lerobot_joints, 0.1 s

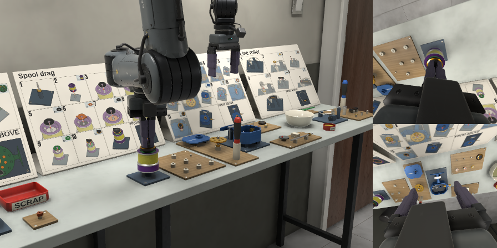R joints 84 62 -110 115 -67 -13 141, 379 -320 1033, 0 0 -100, 0 -100 0, 94. L joints -16 0 -15 107 -70 -95 -121, 256 85 901, 0 0 -100, 43 90 0, 7. Torso joints 619. Camera -637 734 1254, 72 -64 -27, -66 -75 0
{"right_j1.pos": 83.8, "right_j2.pos": 61.7, "right_j3.pos": -110.4, "right_j4.pos": 114.7, "right_j5.pos": -67.4, "right_j6.pos": -13.2, "right_j7.pos": 140.9, "right_grip.pos": 100, "left_j1.pos": -15.9, "left_j2.pos": -0.4, "left_j3.pos": -15.4, "left_j4.pos": 106.7, "left_j5.pos": -69.6, "left_j6.pos": -94.8, "left_j7.pos": -121.0, "left_grip.pos": 7, "t1.pos": 619.3}

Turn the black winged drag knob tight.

{"right_j1.pos": 83.8, "right_j2.pos": 61.7, "right_j3.pos": -110.4, "right_j4.pos": 114.7, "right_j5.pos": -67.4, "right_j6.pos": -13.2, "right_j7.pos": 140.9, "right_grip.pos": 100, "left_j1.pos": -15.9, "left_j2.pos": -0.3, "left_j3.pos": -15.5, "left_j4.pos": 106.7, "left_j5.pos": -69.6, "left_j6.pos": -94.8, "left_j7.pos": -120.9, "left_grip.pos": 49, "t1.pos": 619.3}
